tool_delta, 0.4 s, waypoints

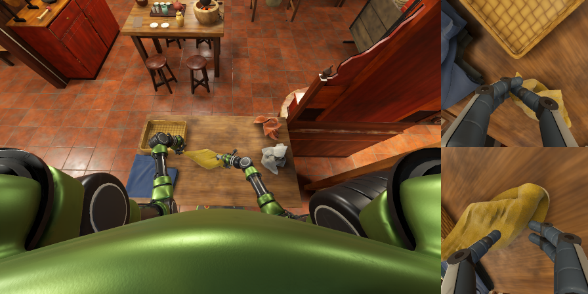R 9 945 314, -35 91 21, 79 40 -46, 46, tips 0 -32 146, 12 32 147, -12 31 147. L -255 884 372, 0 100 0, 77 0 64, 0, tips 0 -1 143, 12 5 143, -12 -6 147. Base. Head 0 66. Camera 1811, 0 91 41, 100 0 0

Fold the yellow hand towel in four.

R503510524501499500501t500500500i500500500m500500500 L500500500500500500501t500473480i500518488m500530482 E501500
